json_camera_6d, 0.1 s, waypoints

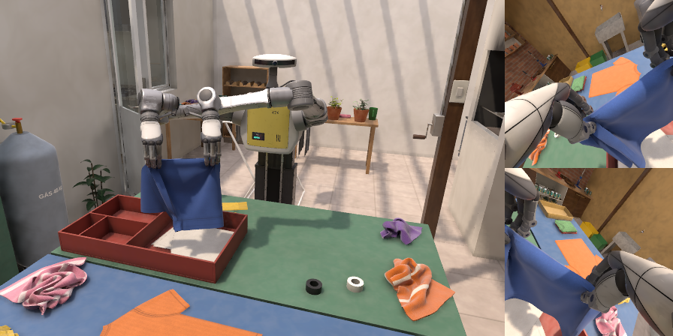R -335 -16 1248, -2 94 34, 21 34 -92, 4, tips 17 42 133, 23 62 136, 5 62 136, -11 58 132. L -157 -26 1285, -1 94 34, -21 -33 92, 4, tips 18 -46 132, 25 -66 136, 6 -65 136, -12 -61 132. Base. Camera 1595, 2 -94 -34
{"right": {"position": [-0.335, -0.016, 1.248], "rotation": [0.977, -0.056, 0.208, 0.214, 0.335, -0.918], "gripper": 0.004, "thumb": [0.017, 0.042, 0.133], "index": [0.023, 0.062, 0.136], "middle": [0.005, 0.062, 0.136], "ring": [-0.011, 0.058, 0.132]}, "left": {"position": [-0.157, -0.026, 1.285], "rotation": [-0.977, 0.062, -0.205, -0.214, -0.333, 0.918], "gripper": 0.004, "thumb": [0.018, -0.046, 0.132], "index": [0.025, -0.066, 0.136], "middle": [0.006, -0.065, 0.136], "ring": [-0.012, -0.061, 0.132]}, "base": [0.000, 0.000, 0.000]}

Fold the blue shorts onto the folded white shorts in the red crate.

{"right": {"position": [-0.336, -0.017, 1.247], "rotation": [0.990, -0.026, 0.136, 0.137, 0.340, -0.930], "gripper": 0.000, "thumb": [0.020, 0.071, 0.119], "index": [0.021, 0.043, 0.127], "middle": [0.006, 0.052, 0.131], "ring": [-0.011, 0.056, 0.131]}, "left": {"position": [-0.157, -0.021, 1.271], "rotation": [-0.990, 0.028, -0.135, -0.136, -0.341, 0.930], "gripper": 0.000, "thumb": [0.021, -0.072, 0.119], "index": [0.022, -0.046, 0.128], "middle": [0.006, -0.055, 0.131], "ring": [-0.012, -0.058, 0.132]}, "base": [0.000, 0.000, -0.001]}
